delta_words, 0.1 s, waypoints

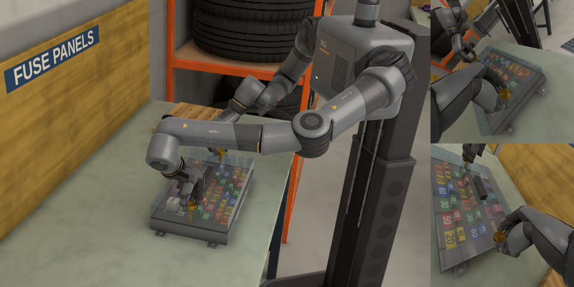R 58 772 1437, 0 100 -1, -90 -1 -44, 21, tips 15 28 123, 25 67 125, 6 64 123, -14 42 56. L -26 769 1119, 0 100 0, -53 0 -85, 25, tips 14 -26 123, 26 -69 125, 6 -66 125, -13 -42 57. Base. Camera 872, 2 46 89, 100 -5 0

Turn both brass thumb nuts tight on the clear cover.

R right 1 near 2 tipaway 1 cw 29 close 14t504511498i499491498m500500500r500499501 L right 1 down 1 near 2 tipaway 0 open 10t502505500i500496500m500494500r500501503 B500500500
